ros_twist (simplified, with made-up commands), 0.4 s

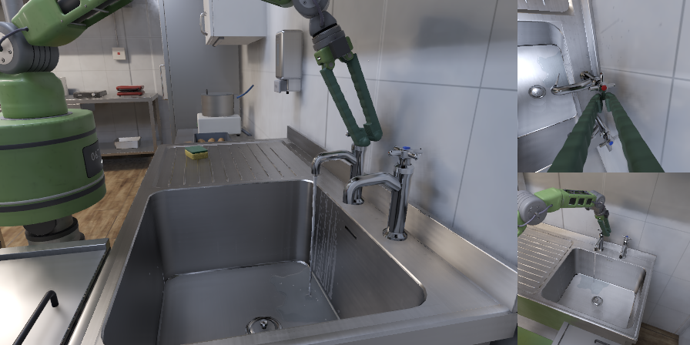R 895 -347 1081, 40 -15 -90, 91 2 41, 6. Camera 516 -1018 1237, 17 93 -31, 98 -19 -1

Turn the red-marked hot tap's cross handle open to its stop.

twist: {linear: {x: -0.001, y: -0.001, z: -0.001}, angular: {x: 0.01, y: -0.01, z: -0.03}}
gripper: {position: 0.032}
